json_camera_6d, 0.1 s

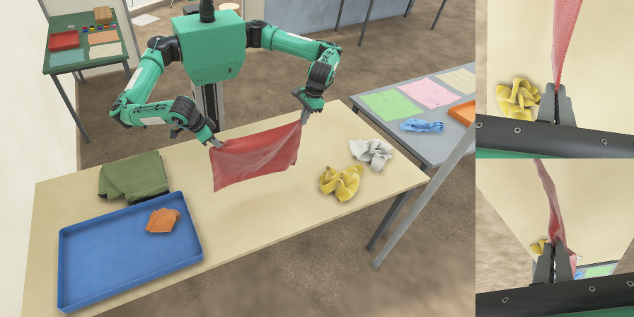R -76 -56 1074, 48 47 74, -35 -67 66, 4. L 263 -152 1161, -14 73 67, -35 -67 66, 3. Base. Camera 1870, -2 -70 -72
{"right": {"position": [-0.076, -0.056, 1.074], "rotation": [-0.804, 0.573, 0.158, -0.347, -0.668, 0.658], "gripper": 0.004}, "left": {"position": [0.263, -0.152, 1.161], "rotation": [-0.925, 0.139, -0.353, -0.350, -0.669, 0.655], "gripper": 0.003}, "base": [0.000, 0.000, 0.000]}

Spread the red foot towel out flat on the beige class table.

{"right": {"position": [-0.077, -0.056, 1.074], "rotation": [-0.804, 0.573, 0.158, -0.348, -0.670, 0.656], "gripper": 0.000}, "left": {"position": [0.263, -0.152, 1.161], "rotation": [-0.927, 0.135, -0.351, -0.346, -0.670, 0.657], "gripper": 0.000}, "base": [0.000, 0.000, 0.000]}
